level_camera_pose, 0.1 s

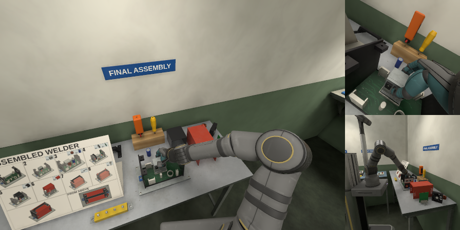R -66 635 398, -32 94 -11, -33 0 94, 38, tips 13 14 104, 17 64 105, 3 65 105. Base. Camera 713, 0 64 77, 100 0 0
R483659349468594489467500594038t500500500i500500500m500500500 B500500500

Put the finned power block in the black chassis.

R484660349468594489467500594023t502530491i499480495m501489497
